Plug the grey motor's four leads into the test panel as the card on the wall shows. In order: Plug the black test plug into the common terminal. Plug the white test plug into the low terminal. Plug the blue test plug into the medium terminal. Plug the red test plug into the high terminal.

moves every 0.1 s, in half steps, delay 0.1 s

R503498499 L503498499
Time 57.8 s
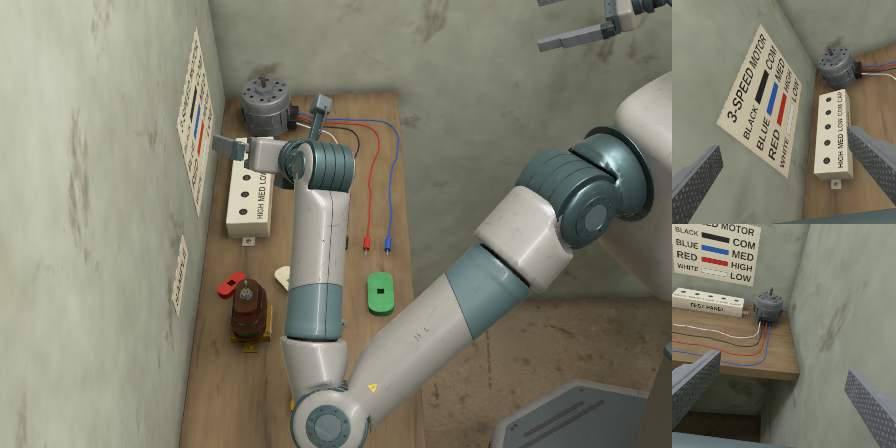C546 R587749625408536516514491599128e695790585 L456734525456549575588540525128e485758411

B500500504
B501499514
B503497527
B505495540
B506494552
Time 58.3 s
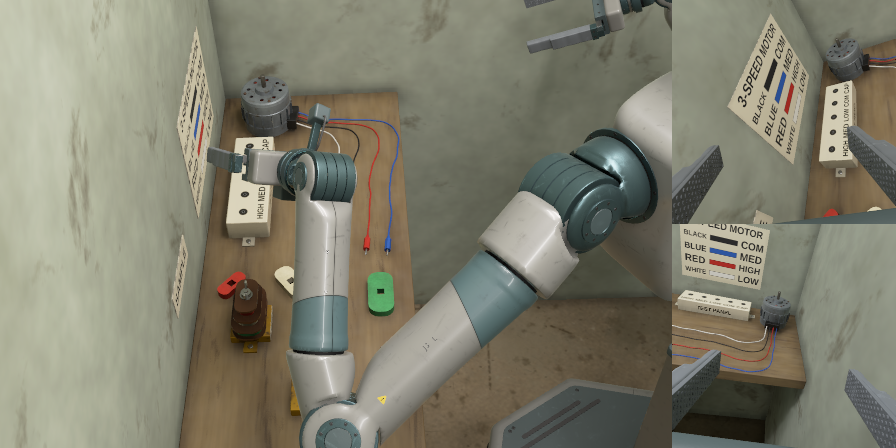C546 R579748624407536511508491599128e691789588 L454734516452549573587540530128e488757406

B507494562
B508493568
B509493572
B509493575
B508493574
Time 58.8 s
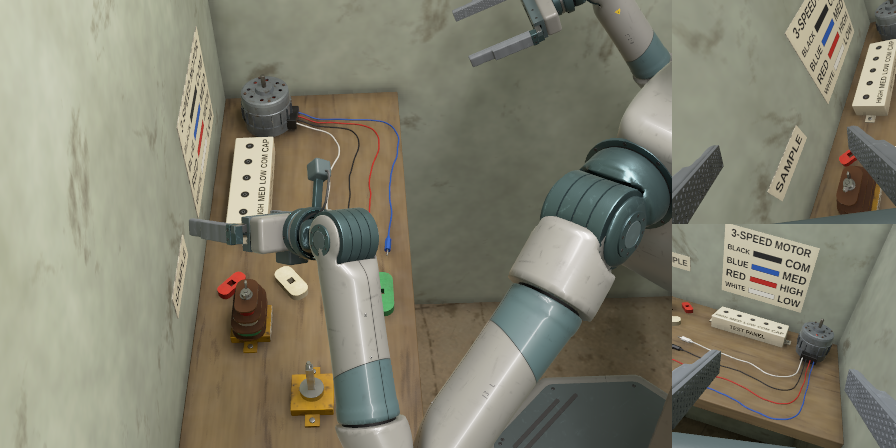C546 R545748613407536488484491598128e664789605 L450734478436549559577540550128e509757381

B507493570
B507494564
B506494556
B505495545
B504497532
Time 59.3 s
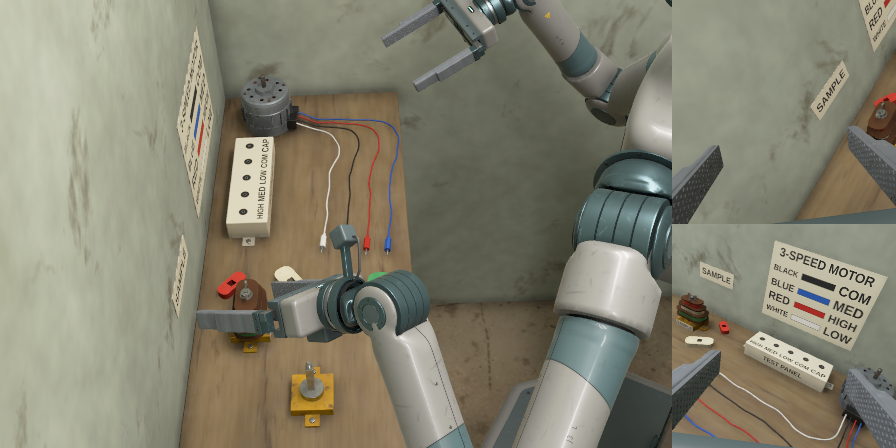C546 R515748595413536466461491592128e631789616 L455734441424549542563540567128e537758360

B502498519
hold
hold
hold
hold
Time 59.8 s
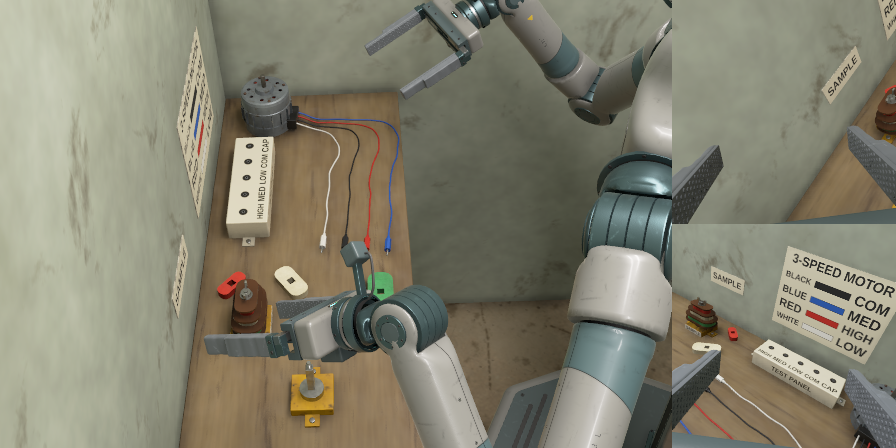C546 R510748590415536462456491590128e622789617 L457734434422549538559540570128e545758356

hold
R496508486501492498492
R490520472502482496480
R482534457506470494500
R475544444506462492487
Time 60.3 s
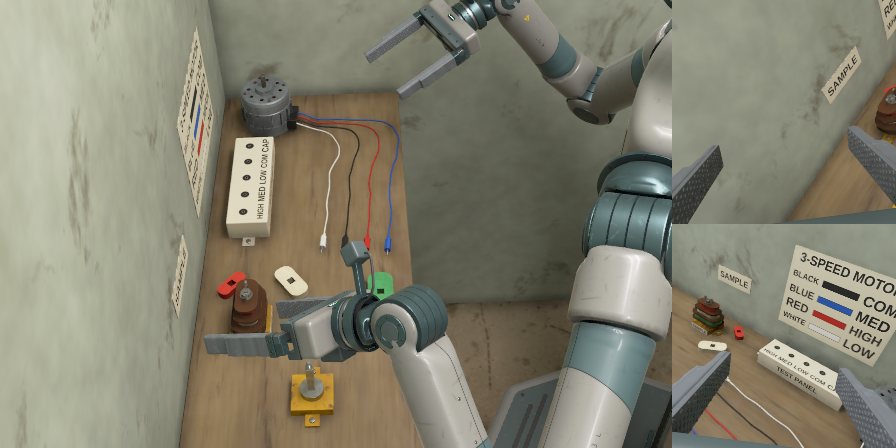C546 R509750588417537457451491587108e621789617 L457734434422549538559540570128e545757356

R473550436506456492500
R471556430506454492486
R470558428507452490500
R470560425507450490487e421486483
R470562425507450490500
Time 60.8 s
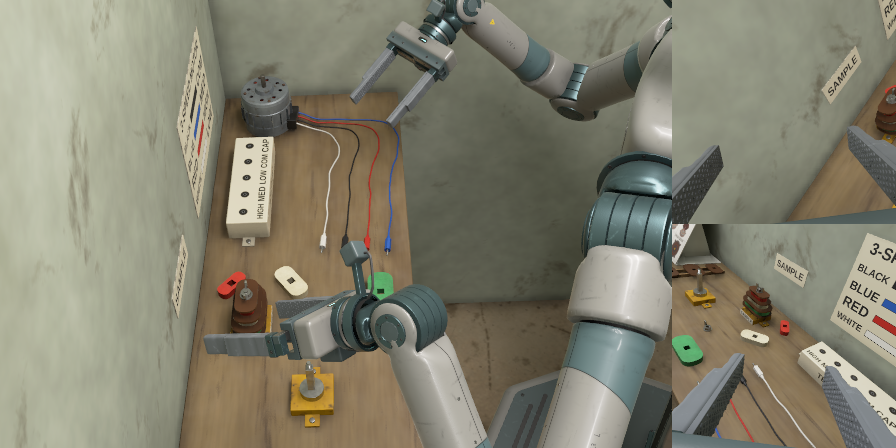C546 R502762574437544436426491567069e612787617 L457734434422549538559540570128e545757356

R468564424507450490486
R468568424507452490500
R468572424507452490487
R470580423507452490500
R470584423507452490491
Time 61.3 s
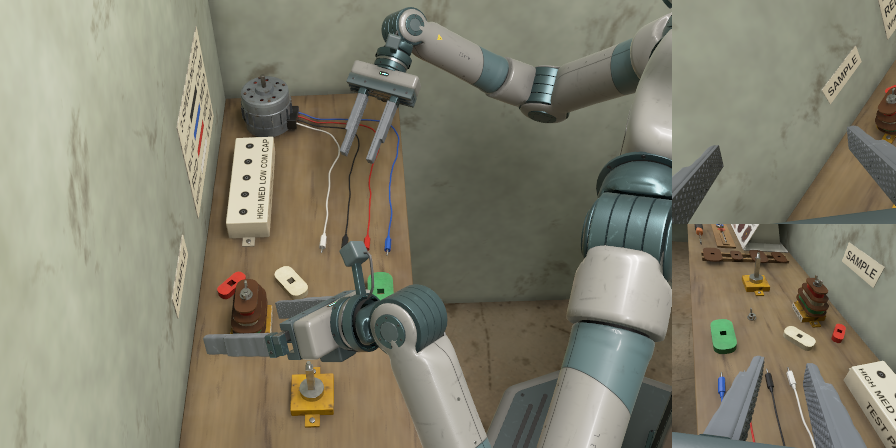C546 R495776559466551421407495537041e594783612 L457734434422549538559540570128e545757356

R473590427507456490500e412480444
R477590436506464492500e424484442
R485586451506474494500e449494450
R491574466504484497500
R498558478
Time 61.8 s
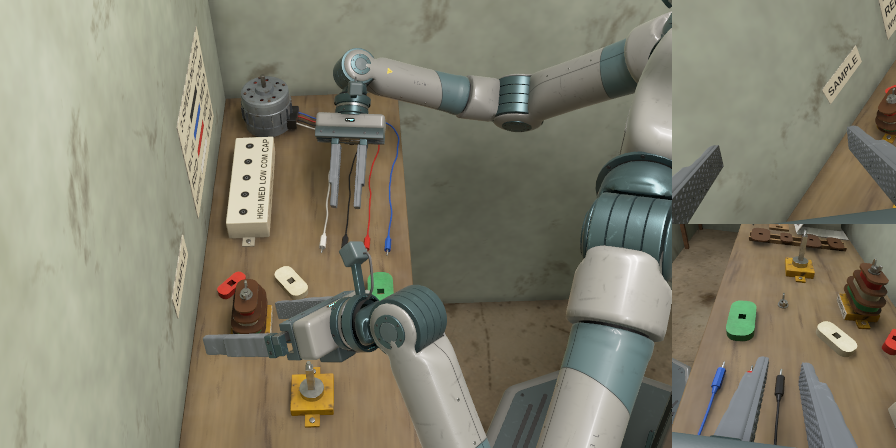C546 R490792546490555417401500512032e578780602 L457734434422549538559540570128e545757356

R499540488502498501497
R503524495
R503510499
hold
hold
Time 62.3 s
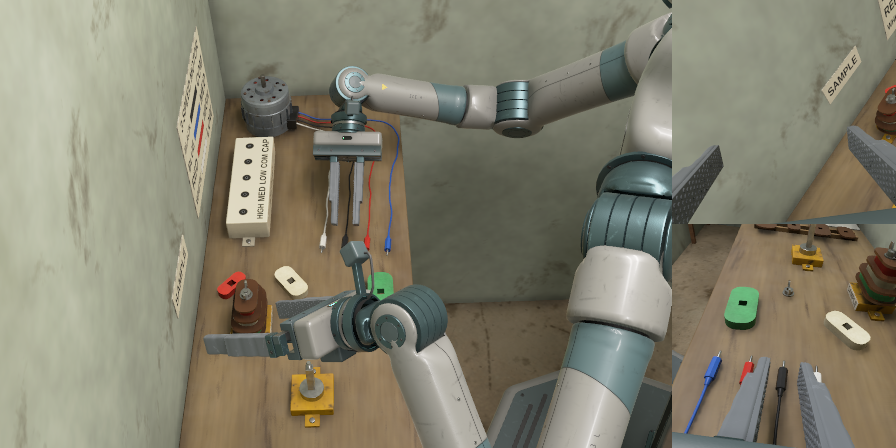C546 R489801543493556417400500509029e577781599 L457734434422549538559540570128e545757356

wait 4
R504496502
hold
hold
hold
R501510494500502500500
R499522488
R499532484
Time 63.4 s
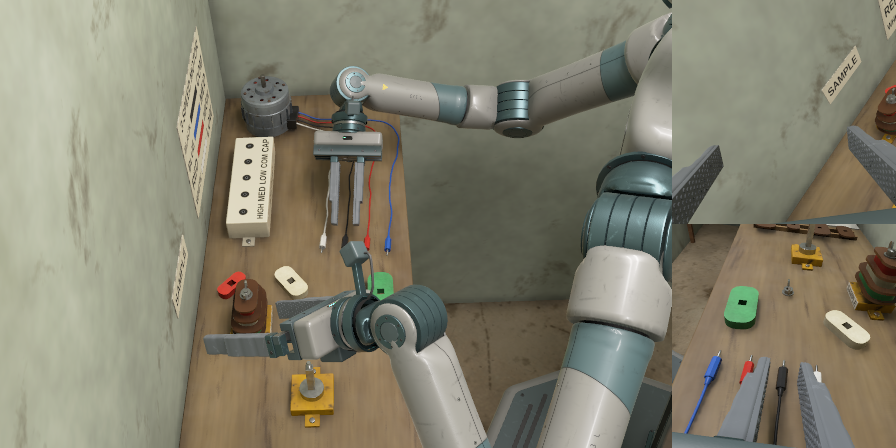C546 R489802543492556418400500509029e577781599 L457734434422549538559540570128e545757356

R501534485500502500500
R502530488
R502524492500502500500
R500514496
hold
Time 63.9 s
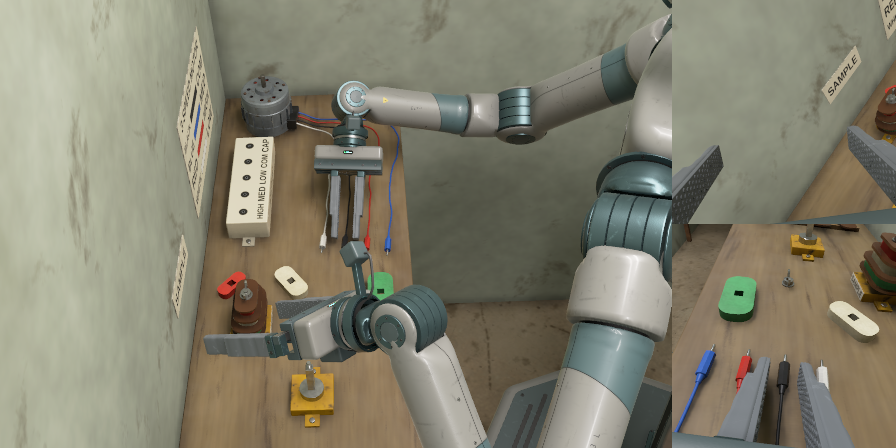C546 R489808540492556418401500510029e578783597 L457734434422549538559540570128e545757356

hold
R503498499500500500471
hold
hold
hold
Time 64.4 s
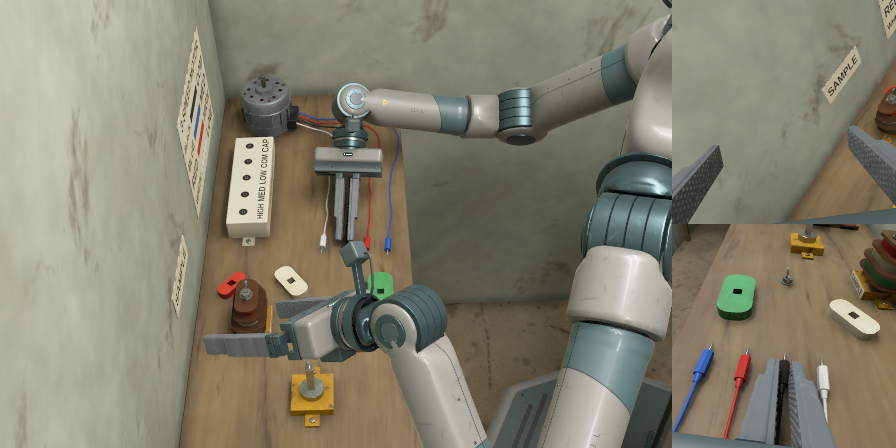C546 R489809540492556418401500511011e579784597 L457734434422549538559540570128e545757356

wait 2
R501474503504498502500
R500450504509494505500
R493430510517490511500
R488424514524484515500e455450517
R483428520530480516500
R479434523535478519500
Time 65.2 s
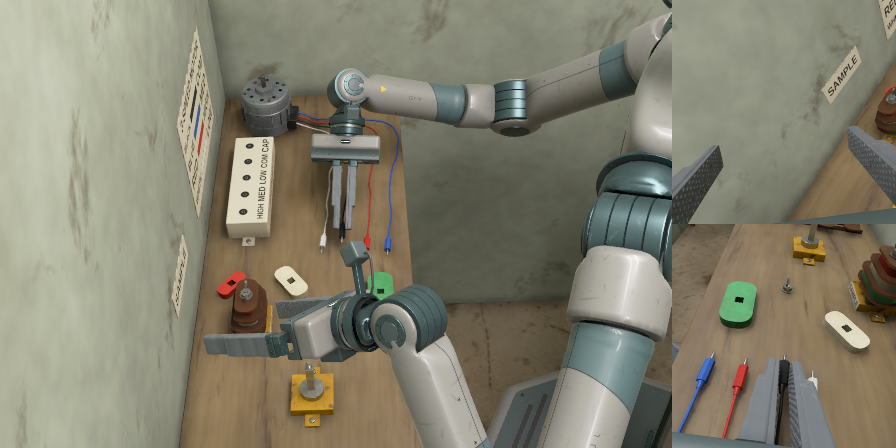C546 R488801541492561421400496507011e575779599 L457734434422549538559540570128e545757356

R474444527537478520500
R471452530539476521500
R466462534537476520500
R462468541539476521500
R458474546539478521500
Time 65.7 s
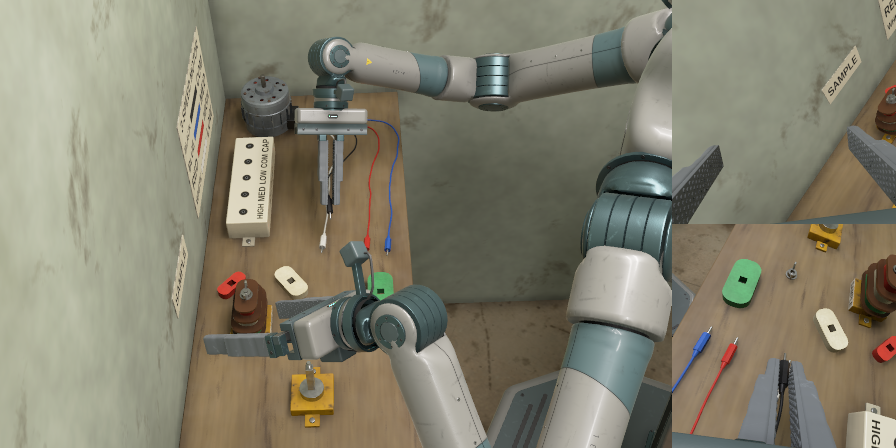C546 R482789546495579439402483487011e564765603 L457734434422549538559540570128e545757356

R456476549539478521500
R453480550539478521500
R452482552539476521500
R451486553539476521500e470448493
R450488555538476522500
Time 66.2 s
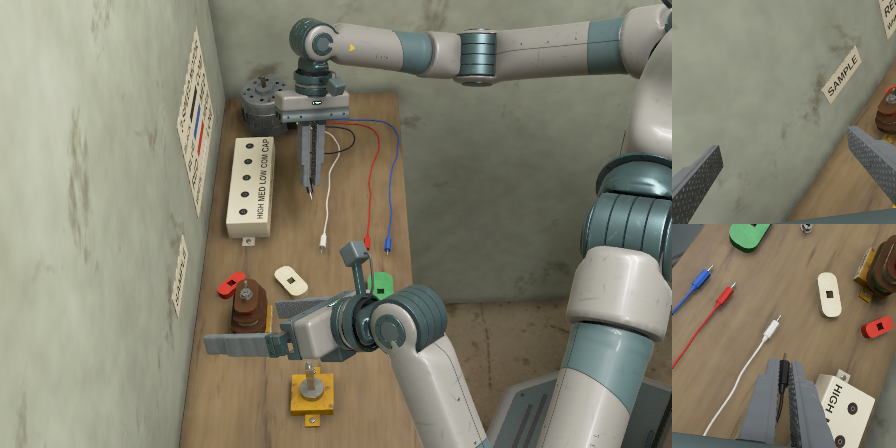C546 R472785556491592462409477466011e556751604 L457734434422549538559540570128e545757356

R450490555538478522500
R449492557539478521500
R449492557539478521500
R448494556539476521500
R447496558538476522500
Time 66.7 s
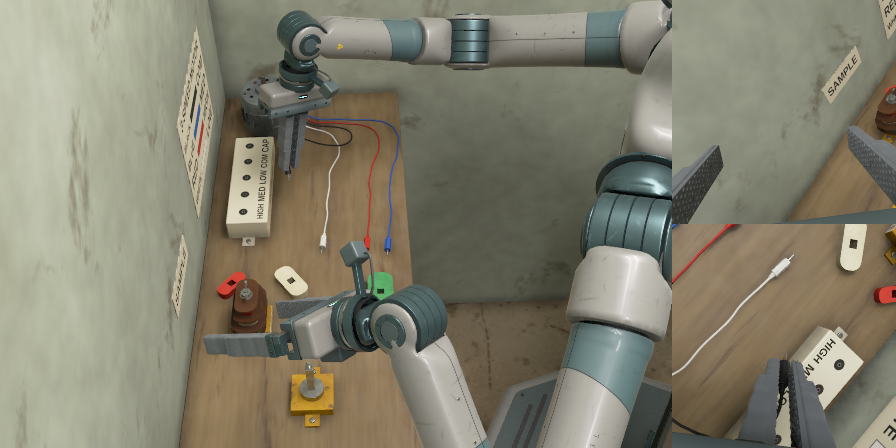C546 R463783566483597483419476447011e551742603 L457734434422549538559540570128e545757356

R449498559538476522500
R451498558538478522500
R452500556539478521500e496490498
R452502556539478521500e496494498
R454504553537476520500
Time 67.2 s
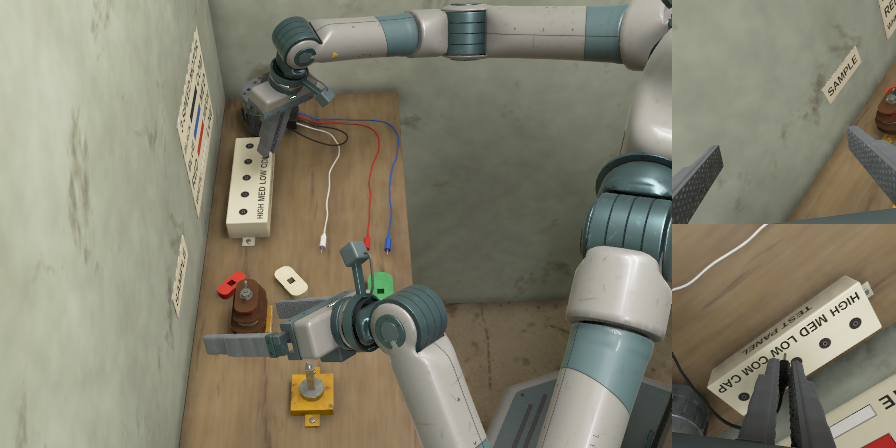C546 R452783578470595505432483429011e550737604 L457734434422549538559540570128e545757356

R459508548535478519500
R464512542531480519500
R475522530526484516500
R485532519520488513500
R495534509514492507500
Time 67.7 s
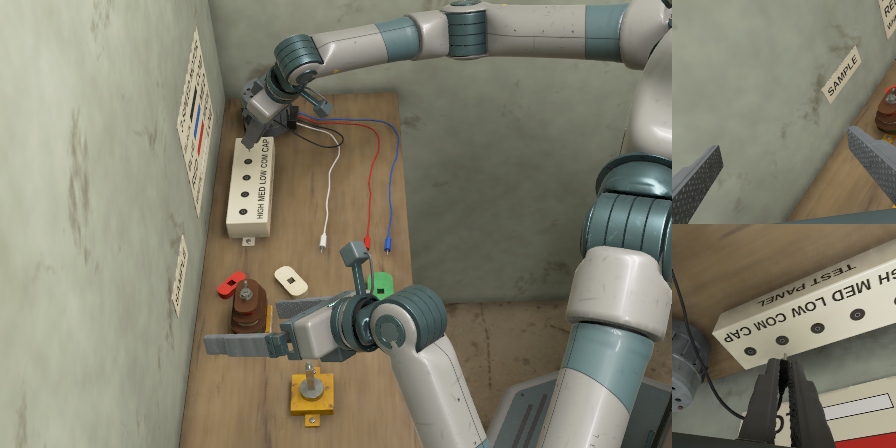C546 R443785588456587523446494416011e551737605 L457734434422549538559540570128e545757356

R501532503509494505500
R502518501
hold
hold
hold
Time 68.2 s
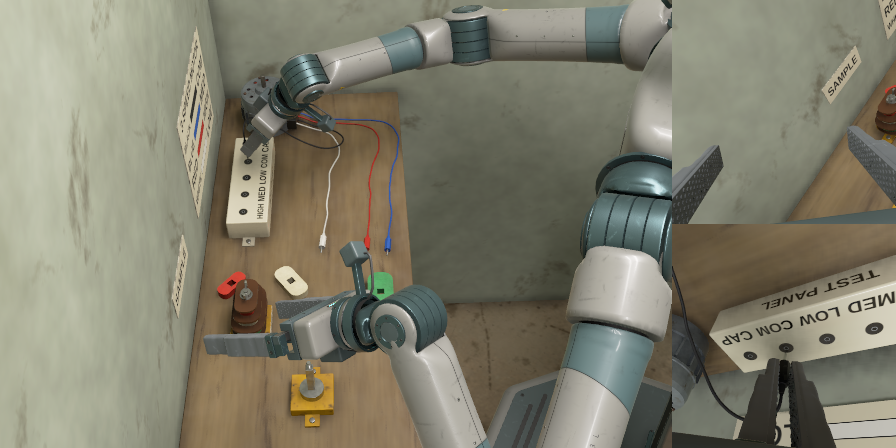C546 R441791589451583527450499413011e552741606 L457734434422549538559540570128e545757356

R503502499501502503500
R503506499
R503508499
R503508499502500501500
R502508501
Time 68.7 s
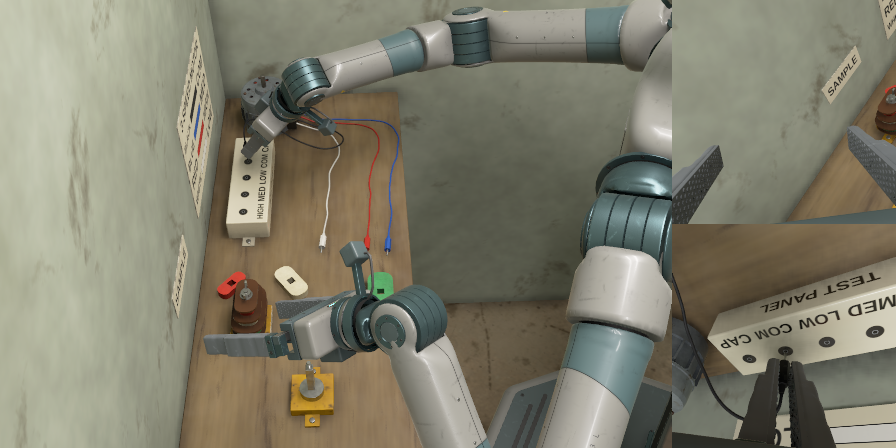C546 R441793589451582528450499414011e552741606 L457734434422549538559540570128e545757356

R502508501
R502508501
R502508501
hold
hold
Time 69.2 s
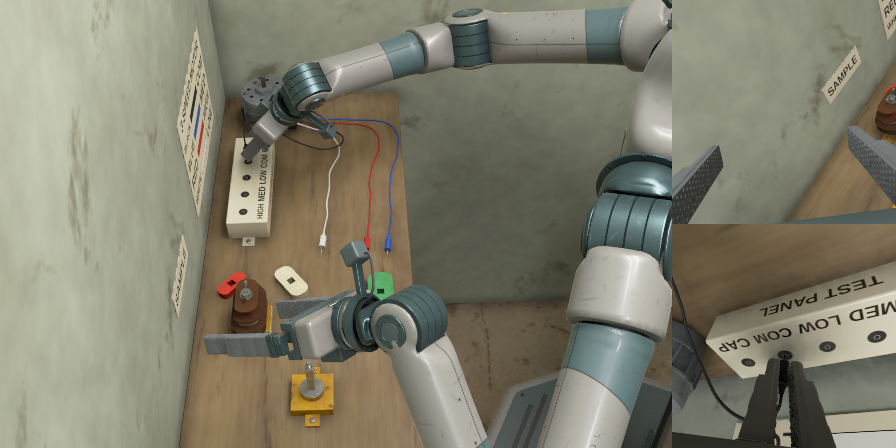C546 R441794589450582529450500414011e552742605 L457734434422549538559540570128e545757356

hold
R502514501e502514492
R504522500
R504528500
R504528500
R504534500
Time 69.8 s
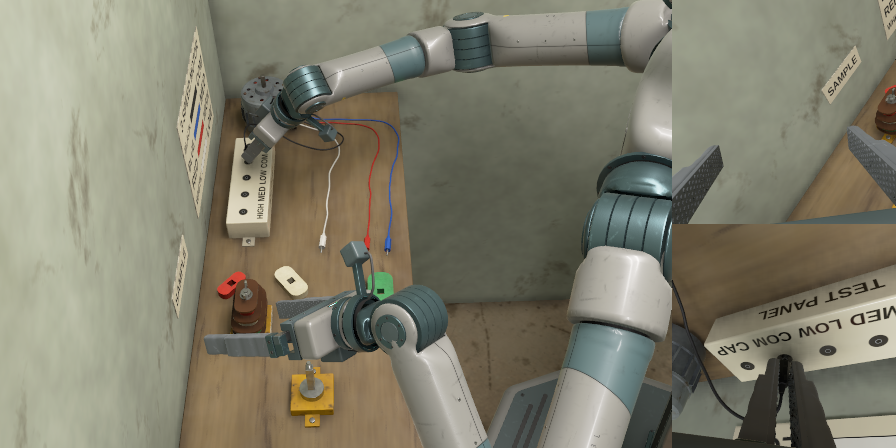C546 R441796589450581529450500414011e553744604 L457734434422549538559540570128e545757356

R504538500
hold
hold
hold
R504518500
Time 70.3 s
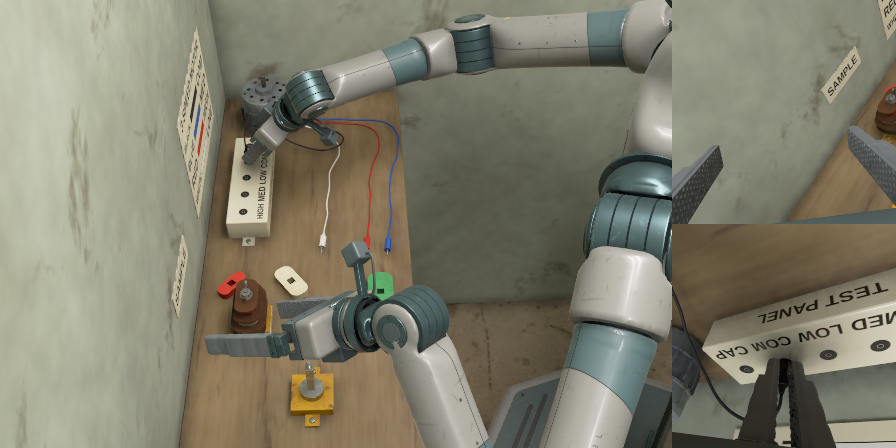C546 R441797589448580530450500414011e553745604 L458734434422549538559540570128e545757356

R504506500
R504500500
R504498500
R503496499
hold
